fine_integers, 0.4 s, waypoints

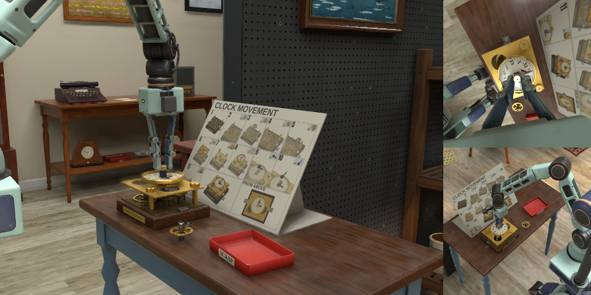R 485 186 137, 1 0 -100, 100 -1 1, 17. Base. Camera -32 -847 395, 55 81 -19, 83 -56 1
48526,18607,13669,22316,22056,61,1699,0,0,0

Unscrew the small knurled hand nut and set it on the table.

48530,18607,13672,10458,29587,169,1187,-1,0,0
